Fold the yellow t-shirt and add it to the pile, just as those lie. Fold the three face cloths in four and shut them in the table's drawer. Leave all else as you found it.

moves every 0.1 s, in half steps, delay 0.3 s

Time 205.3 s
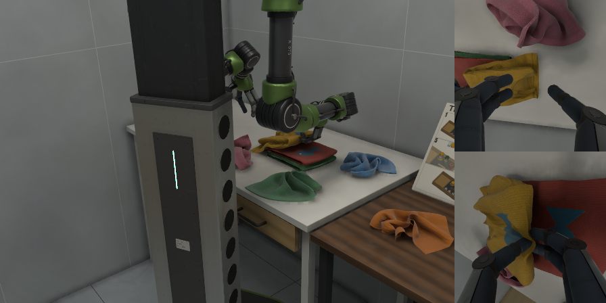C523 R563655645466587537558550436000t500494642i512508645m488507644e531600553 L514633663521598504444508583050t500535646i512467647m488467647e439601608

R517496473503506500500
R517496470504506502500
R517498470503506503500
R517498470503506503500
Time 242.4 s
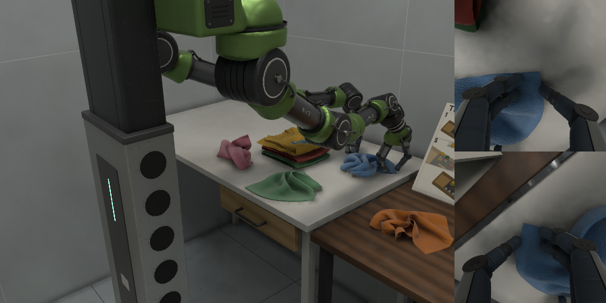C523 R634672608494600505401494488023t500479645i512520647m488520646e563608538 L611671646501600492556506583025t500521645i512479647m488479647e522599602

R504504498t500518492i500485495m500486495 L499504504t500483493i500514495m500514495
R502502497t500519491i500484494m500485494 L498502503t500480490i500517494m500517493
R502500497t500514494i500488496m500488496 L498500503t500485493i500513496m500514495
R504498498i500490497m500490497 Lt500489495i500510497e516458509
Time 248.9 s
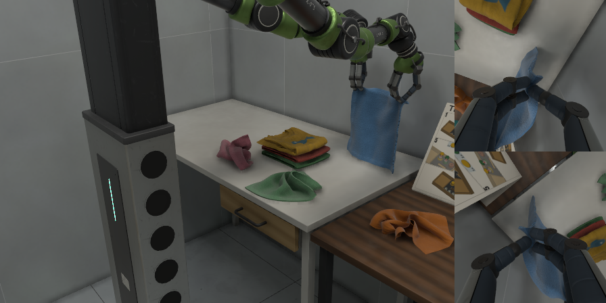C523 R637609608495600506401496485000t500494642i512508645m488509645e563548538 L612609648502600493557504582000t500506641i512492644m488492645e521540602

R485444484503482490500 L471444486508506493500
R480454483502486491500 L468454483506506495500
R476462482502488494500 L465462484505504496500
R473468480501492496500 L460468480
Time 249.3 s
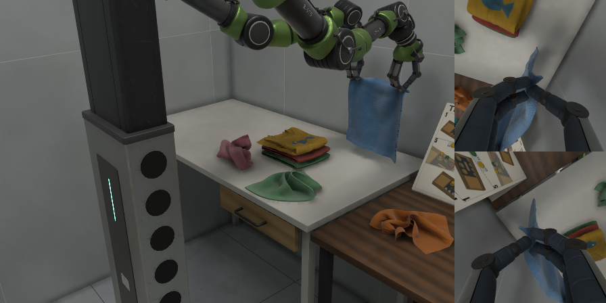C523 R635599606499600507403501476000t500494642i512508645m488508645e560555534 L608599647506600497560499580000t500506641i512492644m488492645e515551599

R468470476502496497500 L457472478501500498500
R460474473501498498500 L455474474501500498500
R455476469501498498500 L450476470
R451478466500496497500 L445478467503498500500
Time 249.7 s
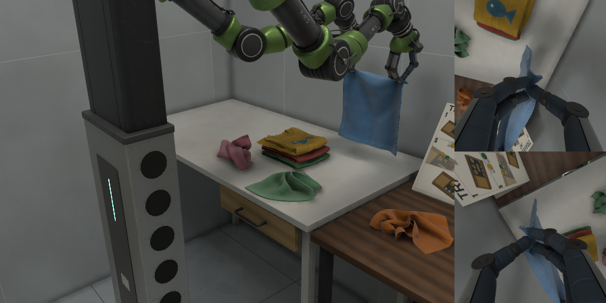C523 R632593604503600508405505469000t500494642i512508645m488508645e557560531 L603593645509600500562494579000t500506641i512492644m488492645e509559596

R446480462500496497500 L441480466503498500500
R441484462 L439482462
R440488460501498498500 L439486462501500498500
R443490463501498498500 L445490464501500498500
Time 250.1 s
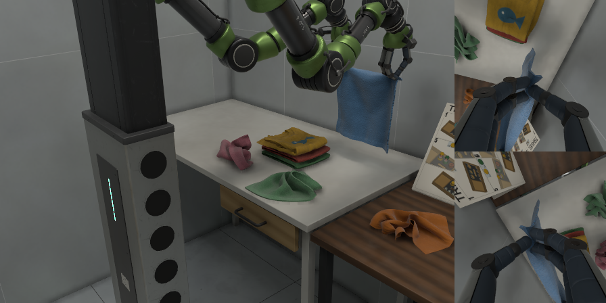C523 R625588598505599509406508467000t500494642i512508645m488508645e552566526 L593588639510599501561493579000t500506641i512492644m488492645e503566593

R451492466501498498500 L449494467
R460496473 L460496473
R468498479500498500500 L468498479502500501500
L481498488
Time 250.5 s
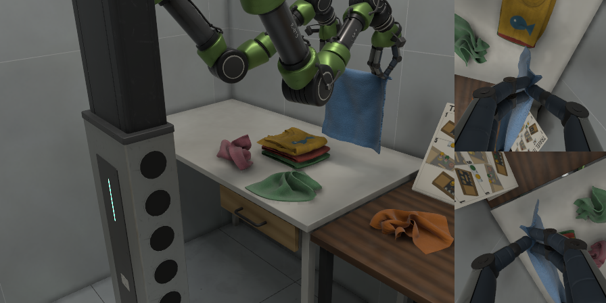C523 R614586591506599510406510466000t500494642i512508645m488508645e545573521 L583585633512599503561491579000t500506641i512492644m488492645e495573588

R492498494
hold
hold
hold
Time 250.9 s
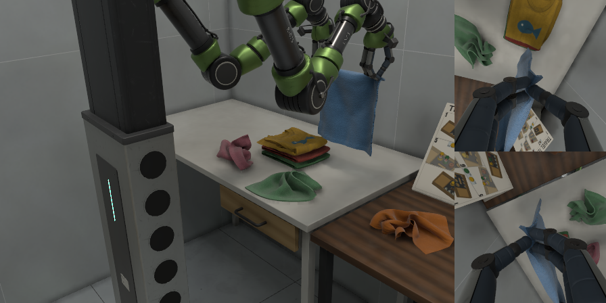C523 R609585587507599511407510465000t500494642i512508645m488508645e542576517 L577585629512599504561490579000t500506641i512492644m488492645e491576586

hold
hold
hold
hold
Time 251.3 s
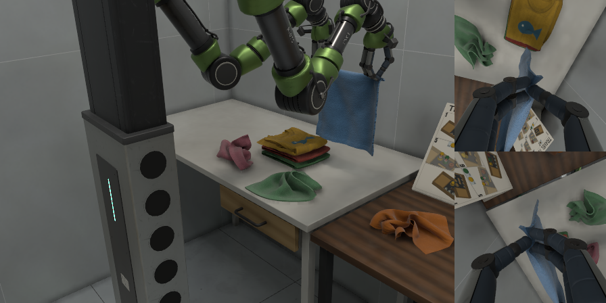C523 R608585587507599510407510465000t500494642i512508645m488508645e542576517 L577585629511599504561490579000t500506641i512492644m488492645e491576586

hold
hold
hold
hold
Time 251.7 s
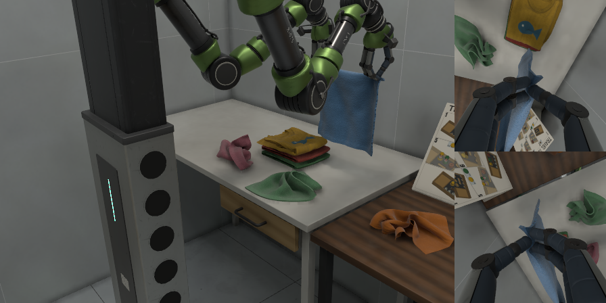C523 R608585587507599510407510465000t500494642i512508645m488508645e542576517 L577585629511599504561490579000t500506641i512492644m488492645e491576586

hold
hold
hold
hold
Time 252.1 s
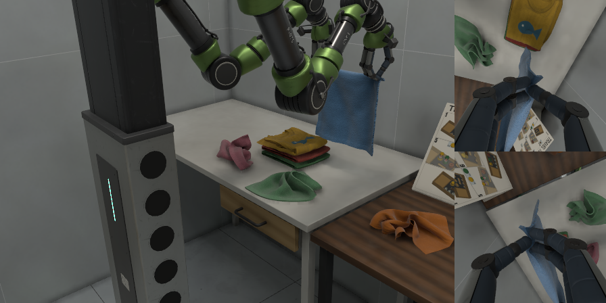C523 R608585587507599510407510465000t500494642i512508645m488508645e542576517 L577585629511599504561490579000t500506641i512492644m488492645e491576586

hold
hold
hold
hold
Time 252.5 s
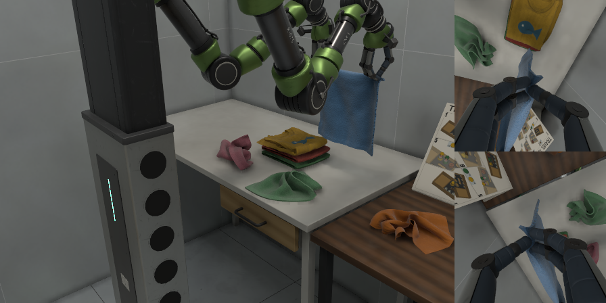C523 R608585587507599510407510465000t500494642i512508645m488508645e542576517 L577585629511599504561490579000t500506641i512492644m488492645e491576586

hold
hold
hold
hold
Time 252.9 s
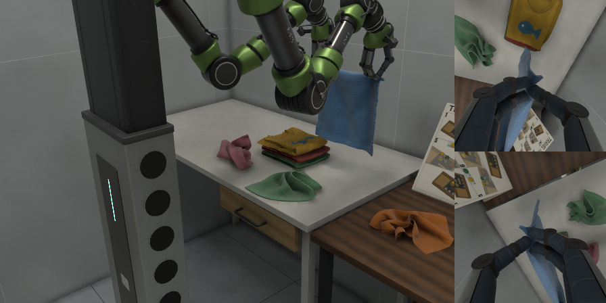C523 R608585587507599510407510465000t500494642i512508645m488508645e542576517 L577585629511599504561490579000t500506641i512492644m488492645e491576586

hold
hold
hold
hold
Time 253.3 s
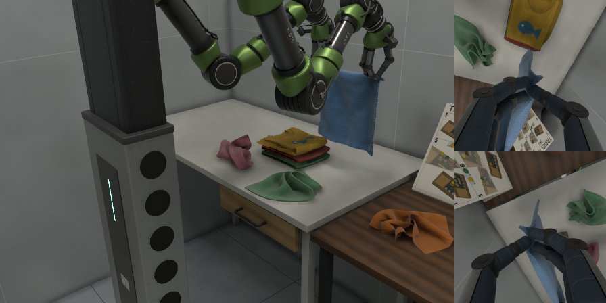C523 R608585587507599510407510465000t500494642i512508645m488508645e542576517 L577585629511599504561490579000t500506641i512492644m488492645e491576586

hold
hold
hold
hold
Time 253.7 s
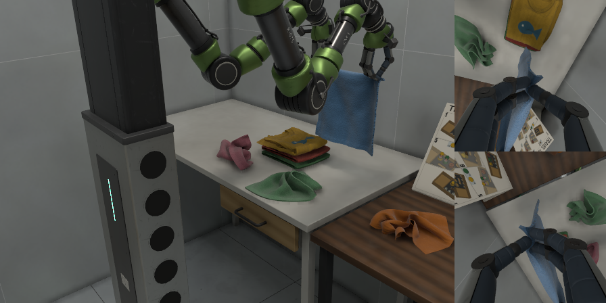C523 R608585587507599510407510465000t500494642i512508645m488508645e542576517 L577585629511599504561490579000t500506641i512492644m488492645e491576586

hold
hold
hold
B499503500
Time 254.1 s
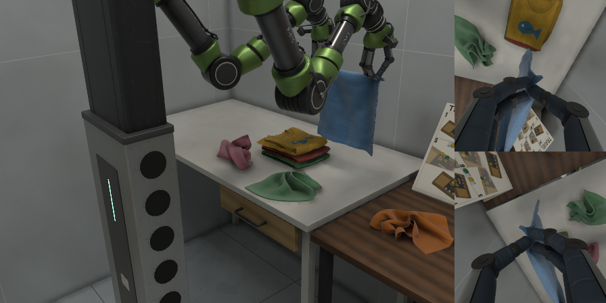C523 R608585587507599510407510465000t500494642i512508645m488508645e542576517 L577585629511599504561490579000t500506641i512492644m488492645e491576586

B498509500
B497516501
B496522501
B494529501
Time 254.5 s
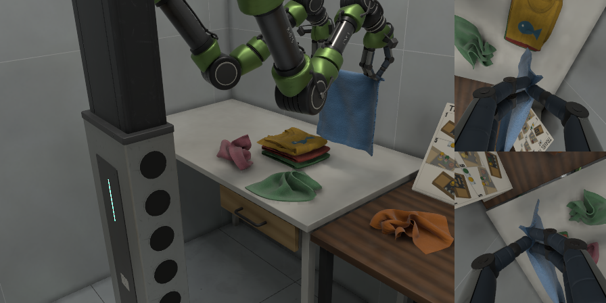C523 R608585587507599511407510465000t500494642i512508645m488508645e541576518 L576585629511599504561490579000t500506641i512492644m488492645e490576586

R492498504498500499500 B492535502
B491540502
B491544502
B490549502
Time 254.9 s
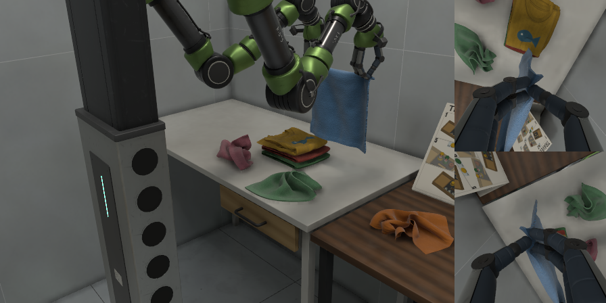C523 R601585594506599511407510465000t500494642i512508645m488508645e534576524 L569585635511599504561490579000t500506641i512492644m488492645e483576593

B489554502
B488558502
B487561503
B486563503
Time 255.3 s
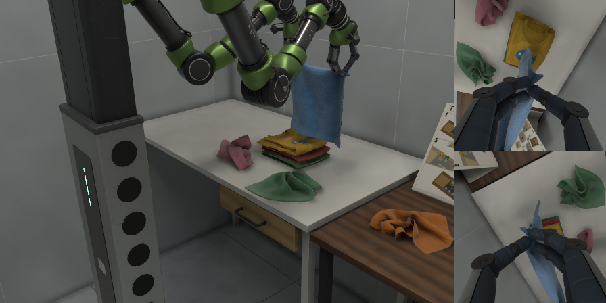C523 R585585608507599510407510464000t500494642i512508645m488508645e519576538 L553585649511599504560490579000t500506641i512492644m488492645e468576606

B486566503
B486568503
B486568503
B485568503
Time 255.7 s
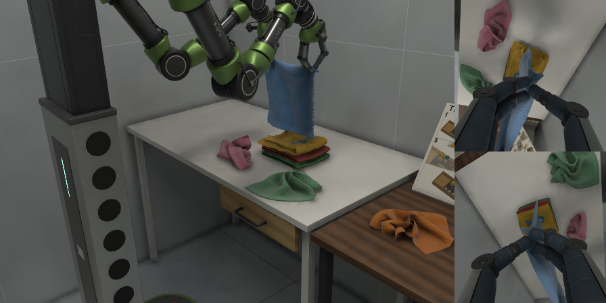C523 R564585627507599510408510463000t500494642i512508645m488508645e498576556 L532585668511599504559490580000t500506641i512492644m488492645e446576624

B485568504
B486568503
L497498498 B487566503
B487564503
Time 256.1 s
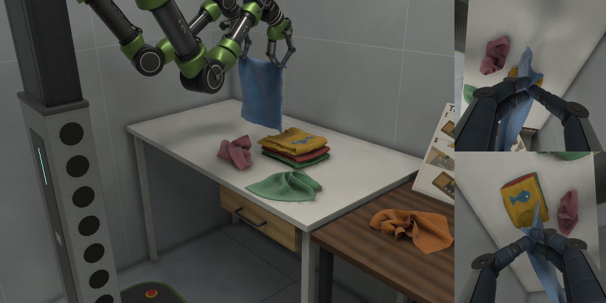C523 R540585648507599510408510462000t500494642i512508645m488508645e475576577 L507585689511599504559490580000t500506641i512492644m488492645e422576644

B487561503
B487558502
B488554502
B490549502
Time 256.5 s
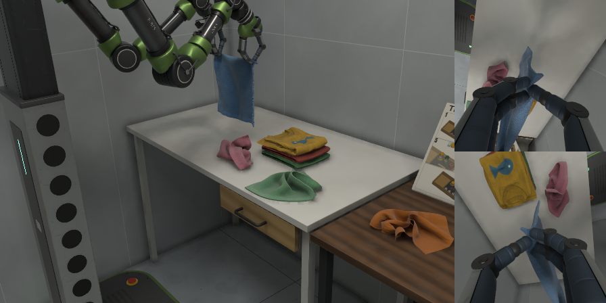C523 R516585669507599510408510461000t500494642i512508645m488508645e452576597 L483585710511599504558490581000t500506641i512492644m488492645e399576663

R501498496 B491544502
B492540502
B493535502
B494529501
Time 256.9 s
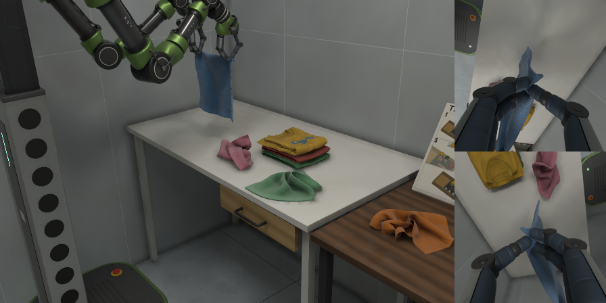C523 R496585686507599510409510461000t500494642i512508645m488508645e433576613 L462585726511599504557490581000t500506641i512492644m488492645e379576679

B495522501
B496516501
B498509501
hold
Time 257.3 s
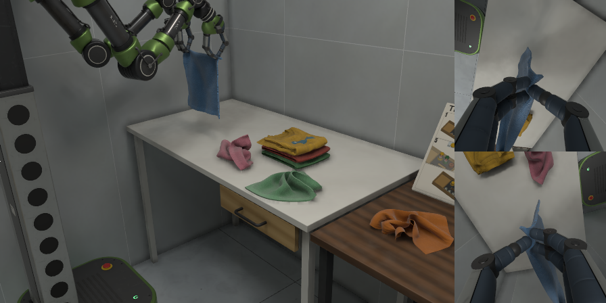C523 R483585697506599510409510460000t500494642i512508645m488508645e420576624 L449585737511599504557490582000t500506641i512492644m488492645e366576689

hold
hold
hold
hold
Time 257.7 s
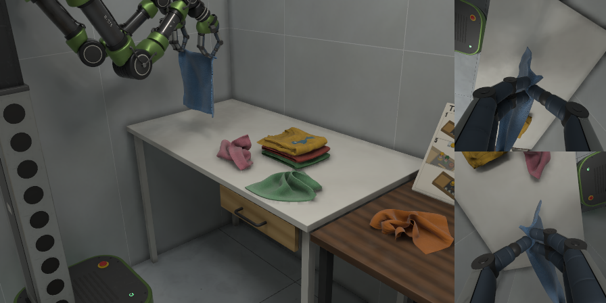C523 R479585700507599510409510460000t500494642i512508645m488508645e416576627 L445585740511599504557490582000t500506641i512492644m488492645e362576692

hold
hold
hold
hold
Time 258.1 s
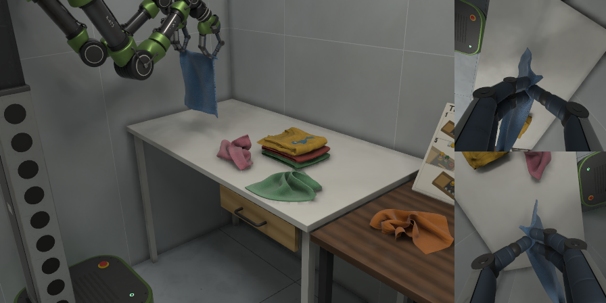C523 R480585699506599510409510460000t500494642i512508645m488508645e417576627 L446585739511599504557490582000t500506641i512492644m488492645e362576692

hold
hold
hold
hold
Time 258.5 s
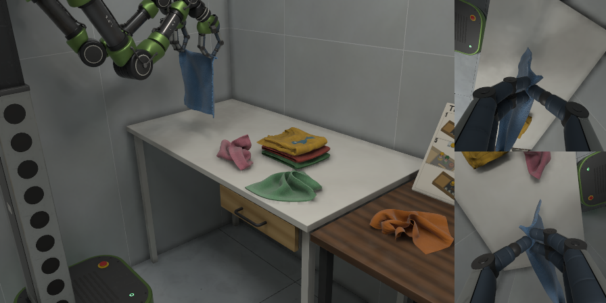C523 R479585700506599510409510460000t500494642i512508645m488508645e416576627 L446585740511599504557490582000t500506641i512492644m488492645e362576692

hold
hold
hold
hold
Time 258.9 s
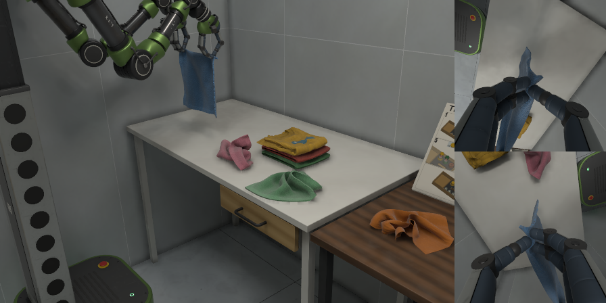C523 R480585700506599510409510460000t500494642i512508645m488508645e417576627 L446585740511599504557490582000t500506641i512492644m488492645e362576692

hold
hold
hold
hold
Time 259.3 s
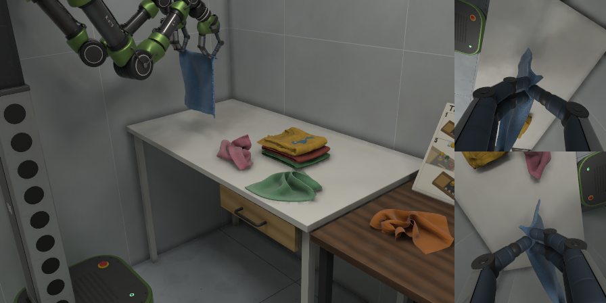C523 R480585700506599510409510460000t500494642i512508645m488508645e417576627 L446585740511599504557490582000t500506641i512492644m488492645e362576692

hold
hold
hold
hold
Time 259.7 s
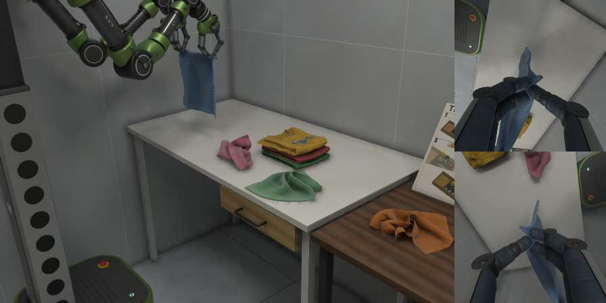C523 R480585700506599510409510460000t500494642i512508645m488508645e417576627 L446585740511599504557490582000t500506641i512492644m488492645e362576692

hold
hold
hold
hold
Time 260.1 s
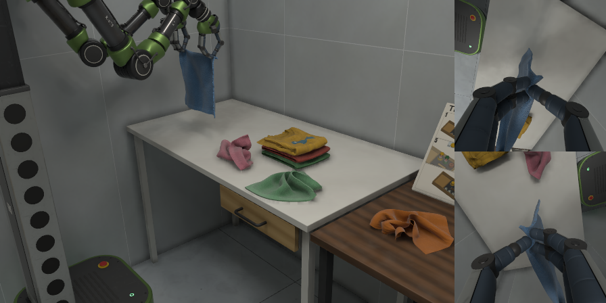C523 R480585700506599510409510460000t500494642i512508645m488508645e417576627 L446585740511599504557490582000t500506641i512492644m488492645e362576692

hold
hold
hold
hold
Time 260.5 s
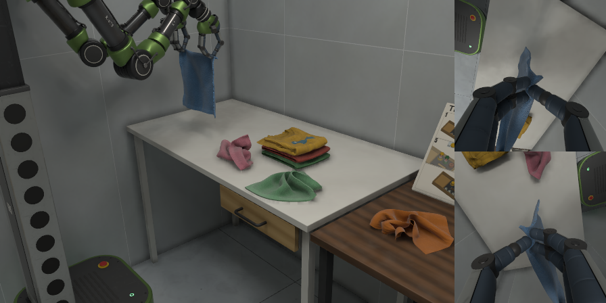C523 R480585700506599510409510460000t500494642i512508645m488508645e417576627 L446585740511599504557490582000t500506641i512492644m488492645e362576692

hold
hold
hold
R502502501 L502502501
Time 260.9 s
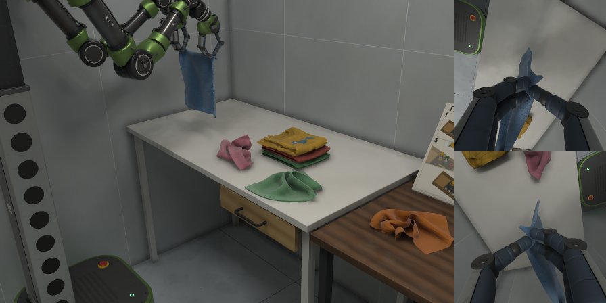C523 R480585700506599510409510460000t500494642i512508645m488508645e417576627 L446585740511599504557490582000t500506641i512492644m488492645e362576692

R506506502 L507504504
R512508505 L513508506500502500500
R515512504 L515510507
R518514507 L519512508500502500500
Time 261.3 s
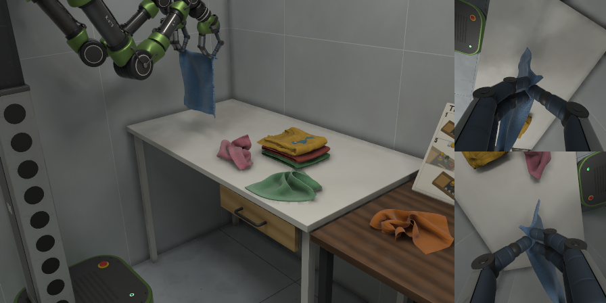C523 R480585700506599510409510460000t500494642i512508645m488508645e417576627 L446585740511599504557490582000t500506641i512492644m488492645e362576692

R518518507 L521516509
R520520511500500500500 L522520511500502500500
R521524509 L524524512
R521528509 L524526512498504499500
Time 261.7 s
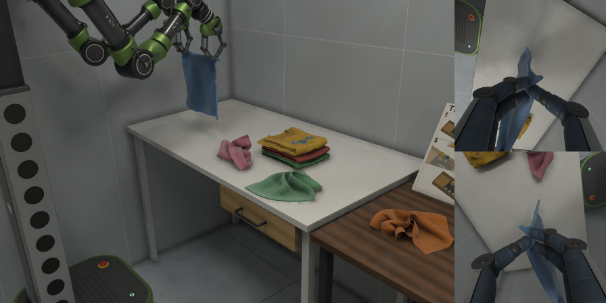C523 R482588701506599510409510460000t500494642i512508645m488508645e418576627 L449587741511599504558491581000t500506641i512492644m488492645e364575693

R519532508499500502500 L524530512498504499500
R518536510 L521534512498504499500
R516540508500500503500 L518538510500504500500
R514544509 L514542509499504502500
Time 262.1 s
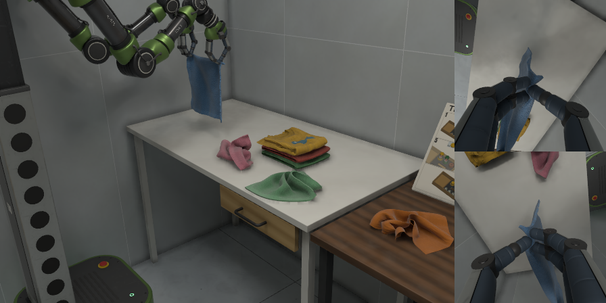C523 R486592703506599510409509460000t500494642i512508645m488508645e419575628 L454592743510599503559491580000t500506641i512492644m488492645e366574694

R511548506500498503500 L512546507499504502500
R506550505 L508550506497504500500
R503548503497498503500 L506550505496502502500
R497540497497498503500 L500544500497502503500
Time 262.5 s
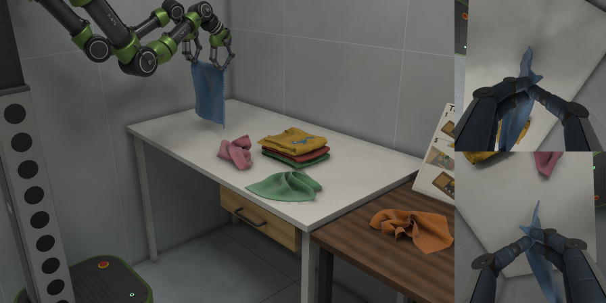C523 R490600705504599510409508460000t500494642i512508645m488508645e420574628 L458599746510599502561492579000t500506641i512492644m488492645e367573695

R489532491 L494536495499502502500
R475524480500498503500 L480528483499504502500
R462520471500496503500 L465522474
R454516465 L455518466499502502500
